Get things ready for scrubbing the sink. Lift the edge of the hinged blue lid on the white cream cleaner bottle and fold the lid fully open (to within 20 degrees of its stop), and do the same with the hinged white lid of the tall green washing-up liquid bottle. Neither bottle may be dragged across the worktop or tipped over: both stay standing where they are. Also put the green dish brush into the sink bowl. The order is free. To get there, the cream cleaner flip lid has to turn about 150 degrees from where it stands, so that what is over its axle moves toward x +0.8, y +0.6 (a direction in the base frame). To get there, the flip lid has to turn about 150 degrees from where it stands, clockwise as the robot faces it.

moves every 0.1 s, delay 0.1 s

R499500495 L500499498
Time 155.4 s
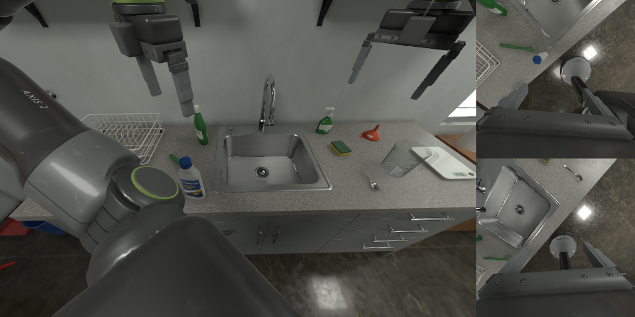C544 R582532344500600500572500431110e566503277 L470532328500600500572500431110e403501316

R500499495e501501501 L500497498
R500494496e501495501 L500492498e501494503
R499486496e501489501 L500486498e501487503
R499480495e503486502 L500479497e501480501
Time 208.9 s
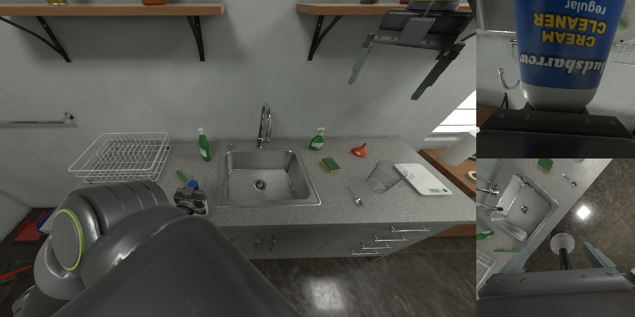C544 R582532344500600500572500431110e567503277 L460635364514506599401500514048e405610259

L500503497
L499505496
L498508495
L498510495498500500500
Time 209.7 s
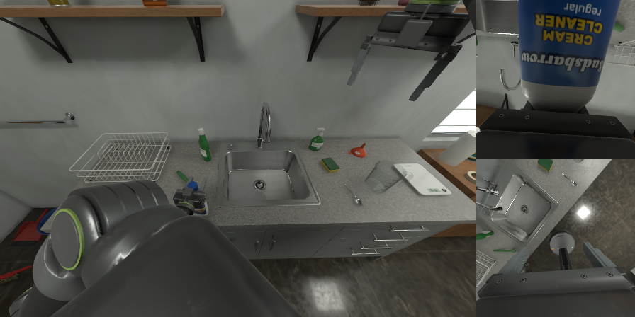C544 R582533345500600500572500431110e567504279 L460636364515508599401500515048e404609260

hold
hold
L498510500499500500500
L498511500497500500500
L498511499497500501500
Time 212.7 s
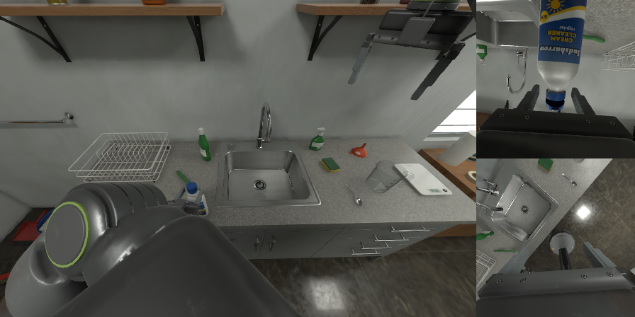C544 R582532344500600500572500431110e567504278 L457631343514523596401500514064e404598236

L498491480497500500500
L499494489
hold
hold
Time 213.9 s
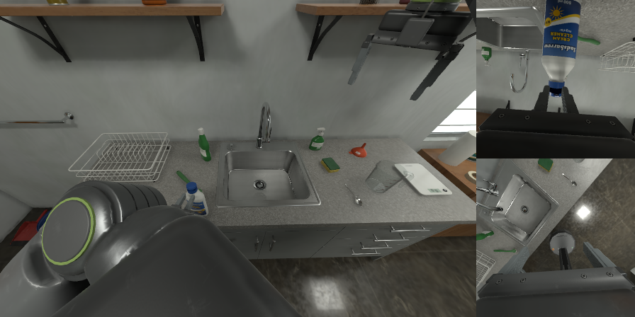C544 R582532344500600499572500431110e567504278 L456629337514526596401500514024e405594230

hold
hold
hold
hold
hold
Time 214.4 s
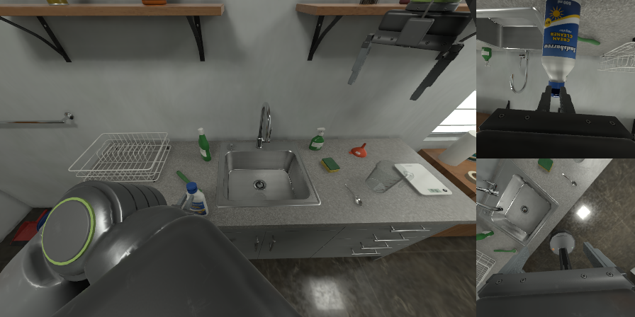C544 R582532344500600499572500431110e567504278 L456629337514526596401500514002e405594230

hold
hold
hold
L500498503
L500497507
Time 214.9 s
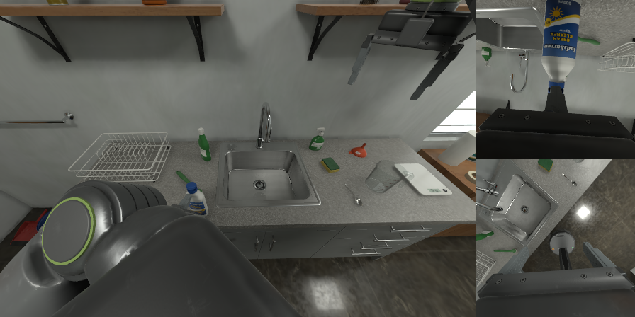C544 R582532344500600499572500431110e567504278 L456629337514526596401500514000e405594230

L500496507
L501496504
L501494502501500500500
L501492502502500500500
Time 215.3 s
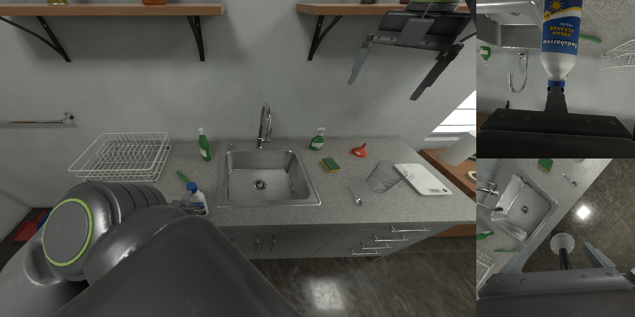C544 R582532344500600499572500431110e567504277 L457627341514526596401500514000e402594235

L501491504504500499500
L501490506505500499500
L501490508504500500500
L502491511504500500500
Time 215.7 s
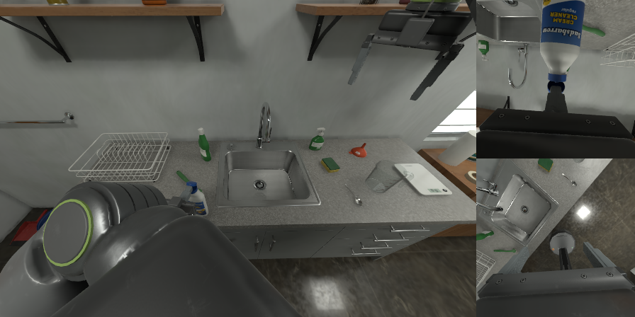C544 R582532344500600499572500431110e567504278 L457623344514520597401500515000e400595240

L502493513
L502494513
L502491514
L502490514
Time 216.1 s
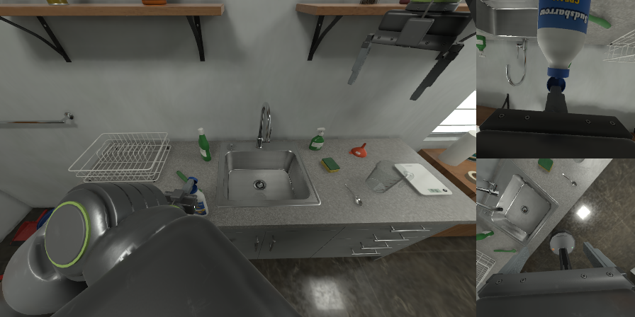C544 R582532344500600499572500431110e567504278 L458621350514518597401500515000e397596247

L503494513
L502499512
L501502509
L501504506
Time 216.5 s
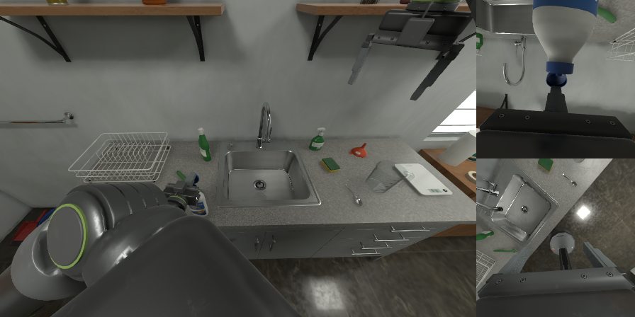C544 R582532344500600499572500431110e567504277 L459619356514518597401500515000e394597258

L501504503
L501503500
L500498496
L499492491
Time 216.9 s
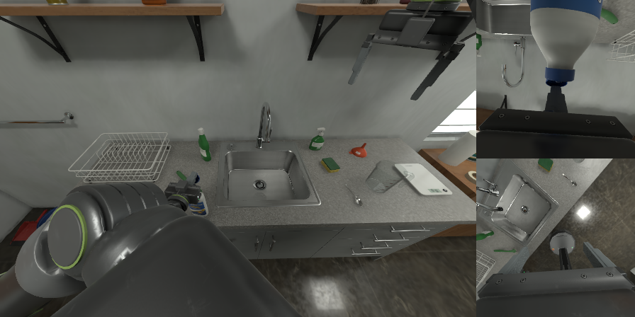C544 R582532344500600499572500431110e567504277 L459620357514518597401500515000e394598260

L497492482
L496494476
L497496480
L499498489
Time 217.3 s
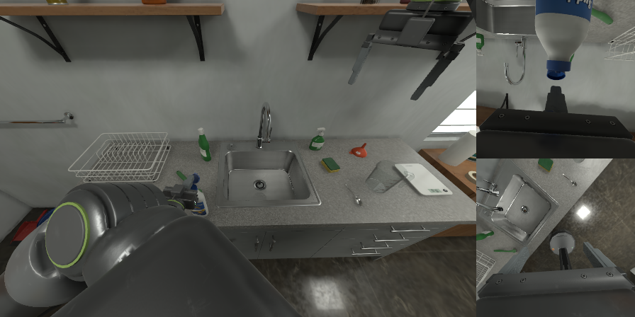C544 R582532344500600499572500431110e567504278 L458618350514518597401500514000e395595250

L500500496
hold
hold
hold
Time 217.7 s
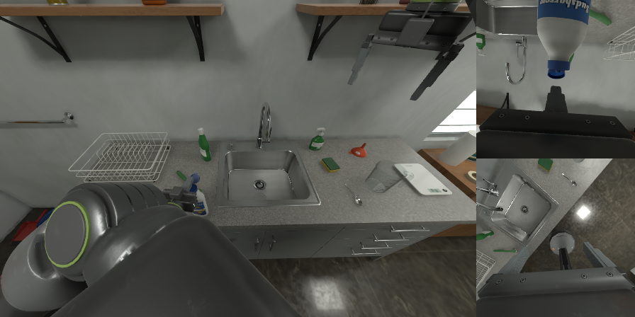C544 R582532344500600499572500431110e567504277 L458618349514518597401500515000e395595249

L497493504501499495500
L493487511502498491510
L489486518501497487508
L488488522501497483511
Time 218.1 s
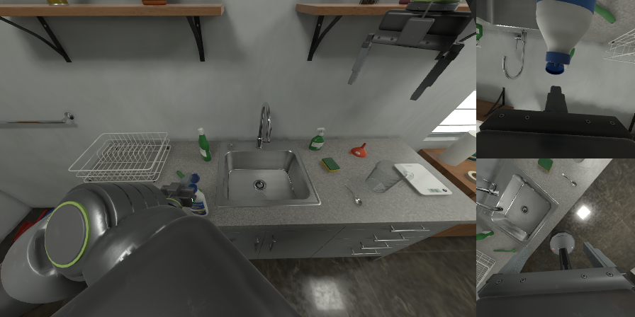C544 R582532344500600500572500431110e567504278 L456615353514515598401509513000e391592256

L489489523501497481500
L491489521501496481514
L492490519500496482500
L493491518500496482514
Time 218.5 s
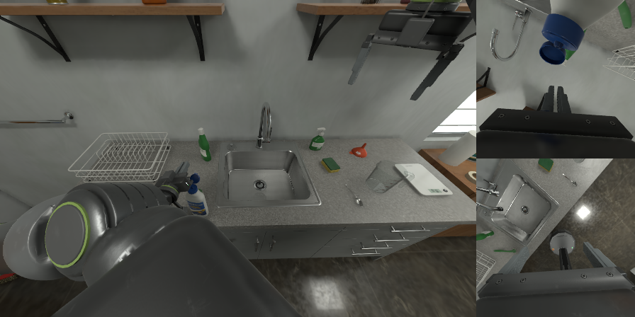C544 R582532344500600499572500431110e567504277 L452610363513511599407536508006e383581275

L493491518500496482500
L494493518500496481518
L495494518500497481500
L495494518500497482521
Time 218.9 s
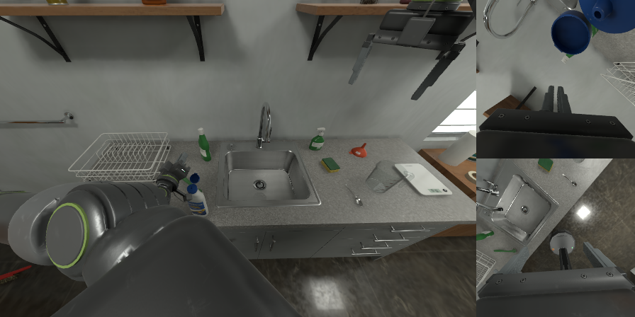C544 R582532344500600499572500431110e567503277 L448607373510508599423563503021e382572293

L497494517499497482500
L497496516499496482503
L498496515499496482500
L498496515499497481504
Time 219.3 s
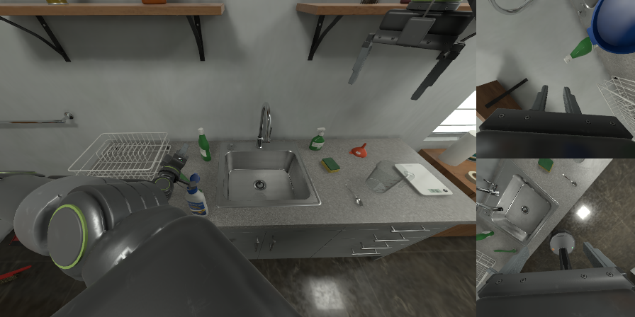C544 R582532344500600499572500431110e567503277 L447606381507507600443582498031e383568301

L498497515499497481500
L499498514499496482503
L500498514499496482500
L500498514499496482503
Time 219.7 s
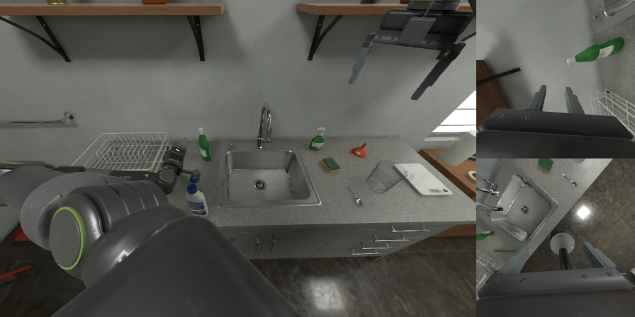C544 R582532344500600499572500431110e567503277 L447605388504507600466594495038e385568306

L500498514499496482500
L501499513499496482504
L501500513500496482500
L501500512500496482503
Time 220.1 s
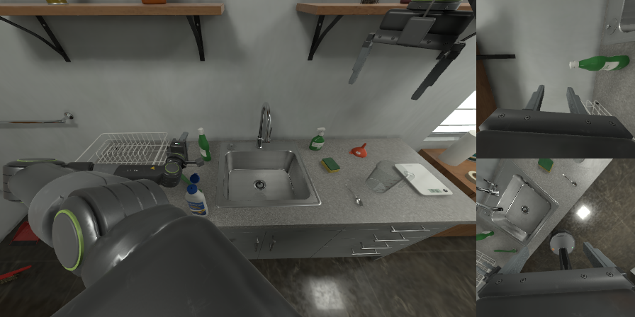C544 R582532344500600499572500431110e567503277 L447605395500508600493599492045e387570310

L501500512499496482500
L502500512499496482500
L502501512499495482500
L502502512499495482500
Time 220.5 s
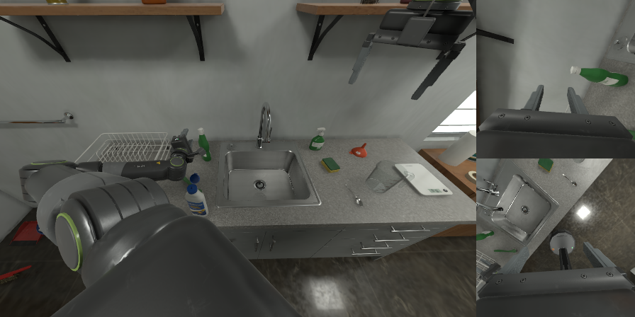C544 R582532344500600499572500431110e567503277 L448606402495510599525596492048e390576313

L502502512499495483500
L502502512499495483503
L502502511499495482500
L503502511500495482500
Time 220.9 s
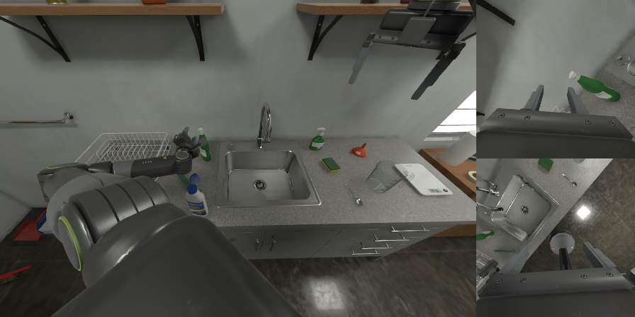C544 R582532344500600499572500431110e567503277 L449607408490513599551586493048e394581316

L503503512500494482500
L503504512500494482500
L502504511500494483500
L502503511500493483500
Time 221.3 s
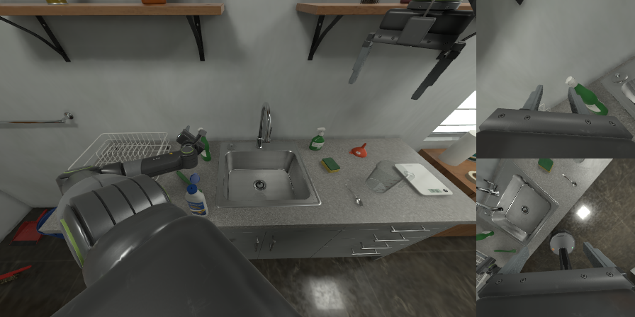C544 R582532344500600499572500431110e567503277 L450610414485517598573569499051e399587318

L502503511500493483500
L502504511500493483500
L502504511500493483500
L502504511500493483500
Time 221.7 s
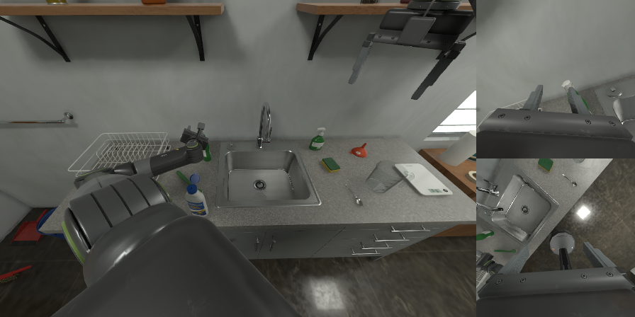C544 R582532344500600499572500431110e567503277 L451611419480521596586550507051e403591321

L502504511501493483500
L502503512501492483500
L501503512502492483500
L501502512502492484500
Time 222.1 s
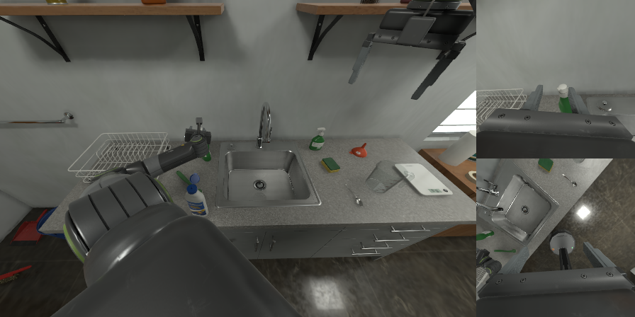C544 R582532344500600499572500431110e567503277 L452614426475526593595523519051e411596325

L500502512502492484500
L500502511503492484500
L500501510503493486500
L500499509503494488500
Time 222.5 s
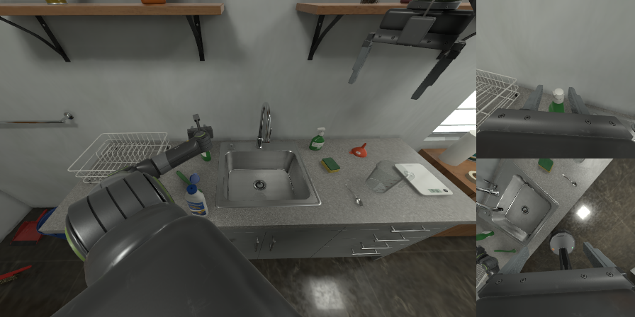C544 R582532344500600499572500431110e566503277 L452615432470529591595499531051e417599329

L499499507502495490500
L499499504502496493500
L500498501501498496500
L500498499501499498500
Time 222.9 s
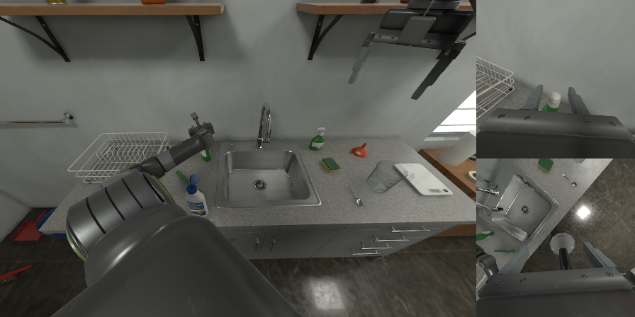C544 R582532344500600499572500431110e566503276 L451616435468530590592487537051e419599331

hold
L500499498
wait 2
L499505501500498500500
L498511504499497500500
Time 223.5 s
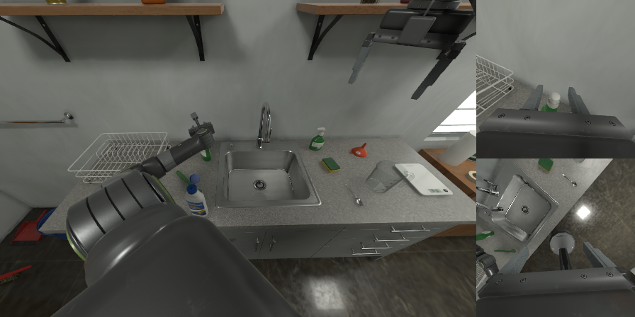C544 R582532344500600499572500431110e566503277 L451616435468530590592487537051e420600331

L498513506500497500500
L498512505500497500500
L499510503
L499508502
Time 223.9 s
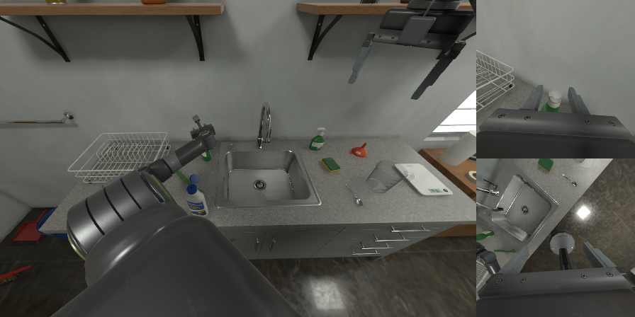C544 R582532344500600499572500431110e566503276 L450622438464531588590487542051e425604331

hold
L499500499
hold
L500498498500500500467
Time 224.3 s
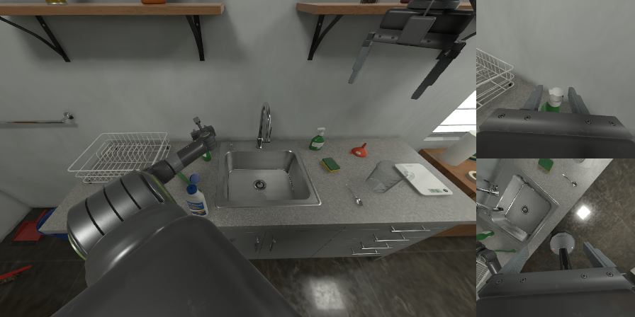C544 R582532344500600499572500431110e566503277 L450624439464531588590487542051e426604331

hold
hold
hold
hold
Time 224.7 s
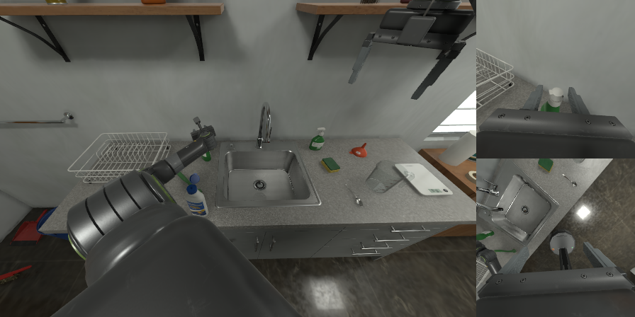C544 R582532344500600499572500431110e566503277 L450624439464531588590487542051e426604331

hold
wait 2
L500499498
hold
L500500499498500502500
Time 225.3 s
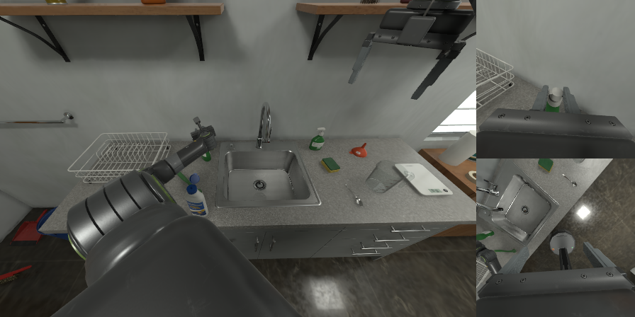C544 R582532344500600499572500431110e566503277 L450624439464531588590487542029e426604331

L501499499495500506500
L501499499494500507500
L500499499
hold
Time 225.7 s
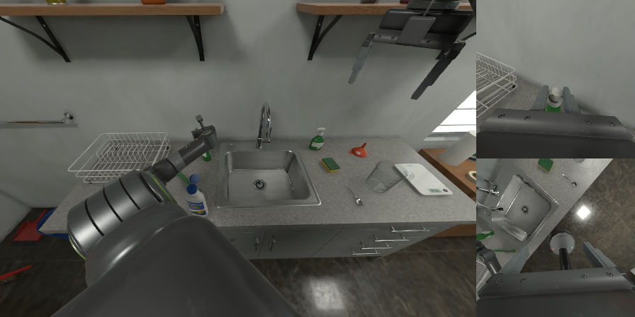C544 R582532344500600499572500431110e566503277 L451624440462533586591496542029e428604333

L499500498499500501500
hold
hold
hold
L500499499495500506500
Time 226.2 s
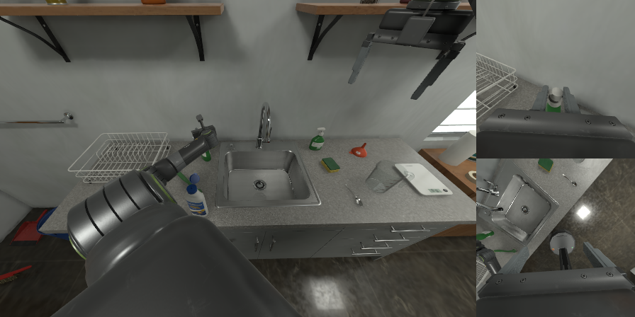C544 R582532344500600499572500431110e566503277 L451624440461533586591497542029e428604333

L501498500490500512500
L502498500488499514500
L502498500488499514500
L502499500488500513500
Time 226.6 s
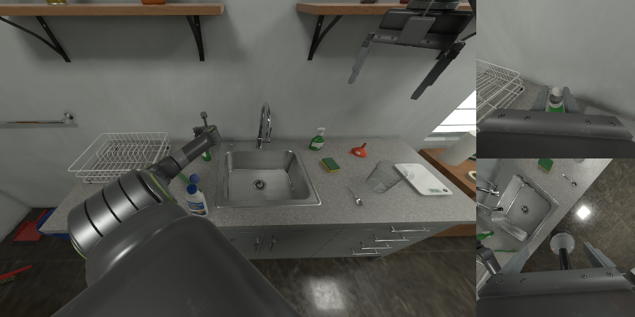C544 R582532344500600499572500431110e566503277 L451623440455538581589518541029e433604337

L501499500488500513500
L501499500488500514500
L502499500488500514500
L502500500488500514500
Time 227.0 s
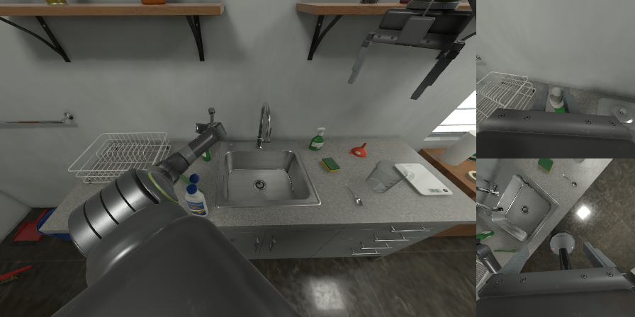C544 R582532344500600499572500431110e566503277 L452622441448541575584540537029e438604340

L502500500488500514500
L502500500488500513500
L502500500488499513500
L501501500488499514500
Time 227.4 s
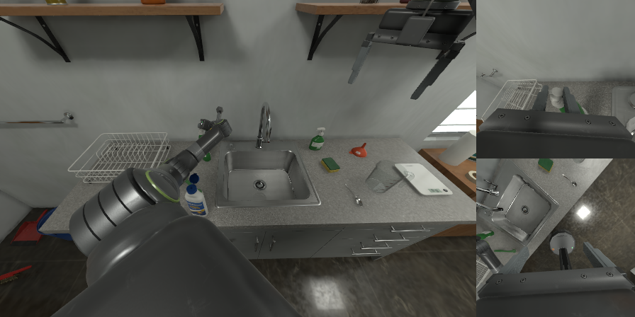C544 R582532344500600499572500431110e566503277 L453622442438542566571565526029e449603344

L502501500488500514500
L502501500488500513500
L502501500488500513500
L501501500488500513500
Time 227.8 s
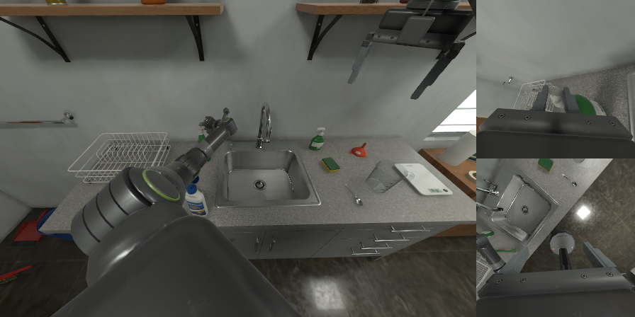C544 R582532344500600499572500431110e566503277 L454622443429538559555582513029e458602346

L501502500488500513500
L502502500488500513500
L502502499488500513500
L502502499488500513500
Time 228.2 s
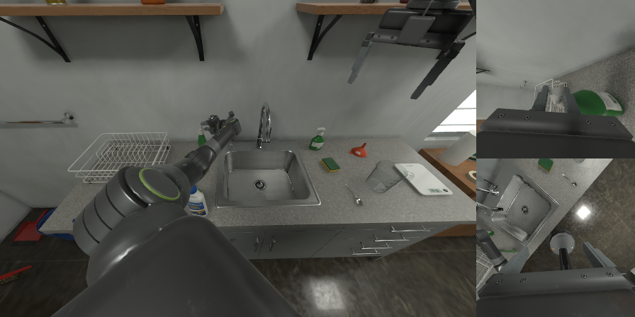C544 R582532344500600499572500431110e566503277 L455623444421532553537593498029e467600349

L501502499489500512513
L500501499493500507500
hold
L499500497
